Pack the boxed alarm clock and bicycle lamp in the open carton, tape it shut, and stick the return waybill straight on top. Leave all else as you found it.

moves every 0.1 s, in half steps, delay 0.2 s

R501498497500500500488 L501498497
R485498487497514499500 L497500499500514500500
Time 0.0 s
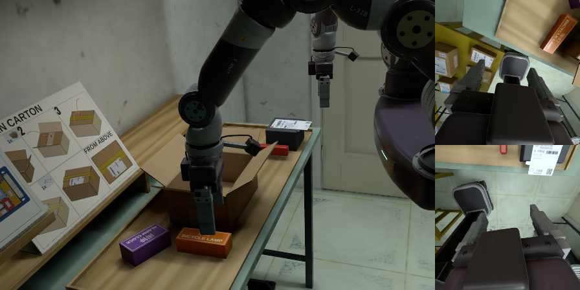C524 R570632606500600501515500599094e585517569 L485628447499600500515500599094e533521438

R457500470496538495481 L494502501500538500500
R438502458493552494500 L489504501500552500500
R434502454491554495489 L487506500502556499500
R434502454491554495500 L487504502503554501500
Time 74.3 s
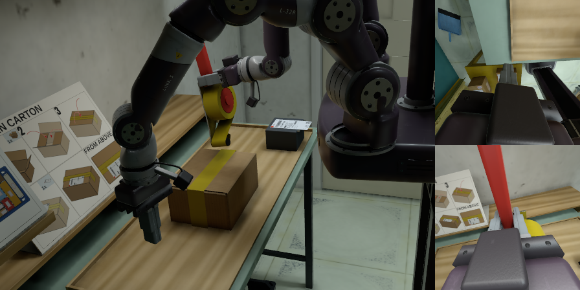C524 R479600582416528546550508586026e541516555 L457632437500600500559500581000e505525447

R510536541452530502500
R511538540453532501500
R512540537453532501500
R516540537454534503500
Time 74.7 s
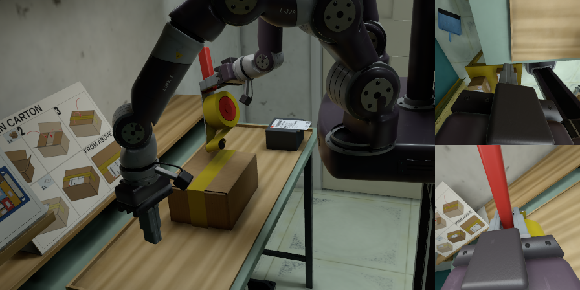C524 R481609592426545549566539564026e541516560 L457632437500600500559500581000e505525447

R517540539457536503500
R519540538457536503500
R522538538457538503500
R525538539459540502500
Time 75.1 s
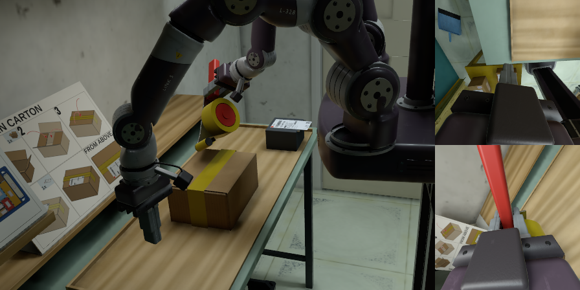C524 R483619600437560549577557529026e539518566 L457632437500600500559500581000e505525447

R528538541460540504500
R531542542462542503500
R533546541462542503500
R532550536462542503500
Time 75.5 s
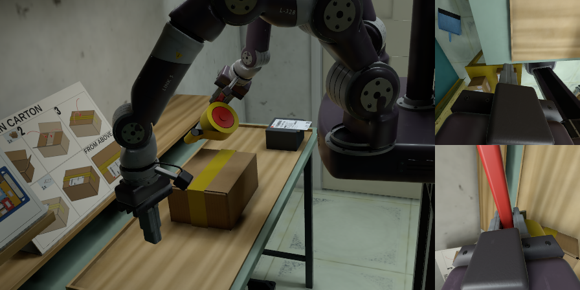C524 R488628609449573546577562486026e539521573 L457632437500600500559500581000e505525447

R534554531464544504500
R533556522466546503500
R530556514466546503500e490536537
R529552508466546503500e492532536
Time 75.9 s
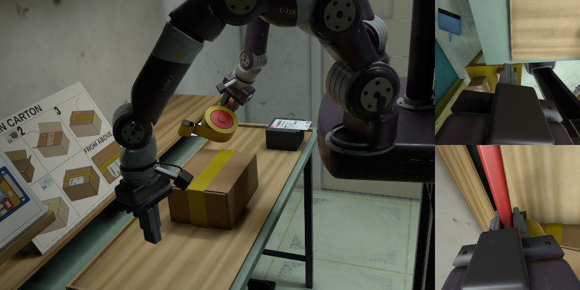C524 R495641617462584539564554446026e537528582 L457632437500600500559500581000e505525447

R528546503466546503500e495530534
R530540502468548501500
R533534503471548499500
R534528505471548499500
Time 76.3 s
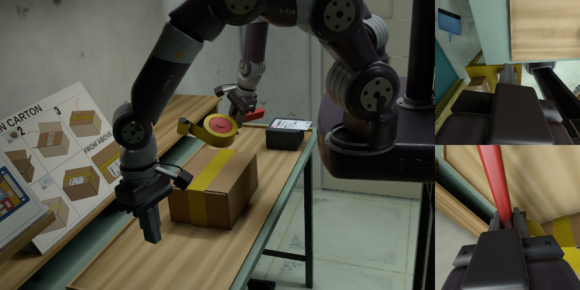C524 R501653619473592528538537415026e535535589 L457632437500600500559500581000e505525447

R535524506472548497500
R534520509473550495500
R536520508475550494500
R536516508477550493500
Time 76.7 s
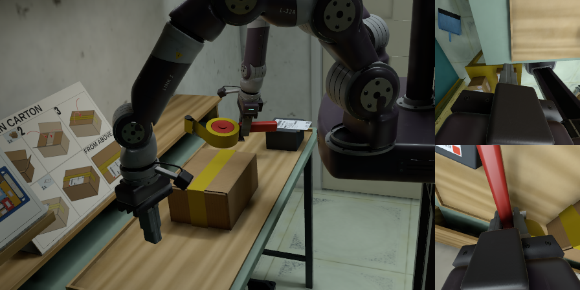C524 R508660621484597516504517402026e535539597 L457632437500600500559500581000e505525447

R534516509480548491500
R520536506490530495500
R506556501497510499500
R499558498
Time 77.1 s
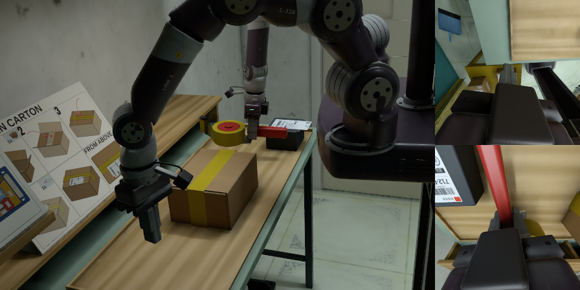C524 R516666623494600504469502405026e534544605 L457632438500600500559500581000e505525447

R497544502
R497530502
R497518502
R497506499
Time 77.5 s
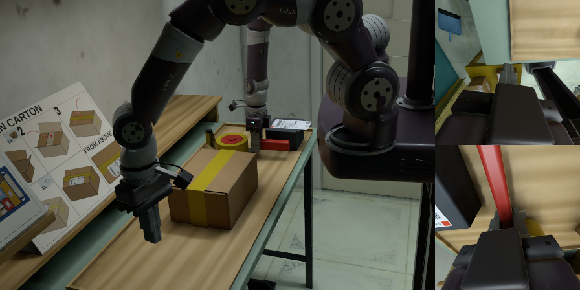C524 R517678622495600503467501406026e532554607 L457632438500600500559500581000e505525447

Re514506489
R497496502
R497496502499500503500
hold
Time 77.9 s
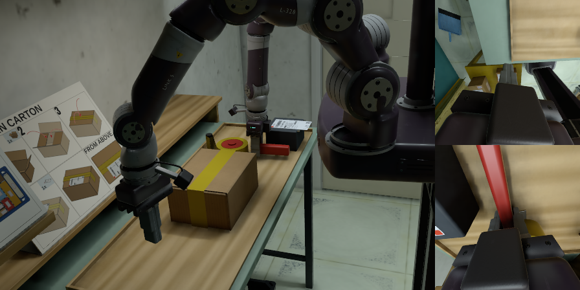C524 R517680622494600504467502405026e532556607 L457632437500600500559500581000e505525447

hold
R498498501501500502524 L514504536500496500500
R498488501 L525508577500492500500
R497440502 L530510592500492500500
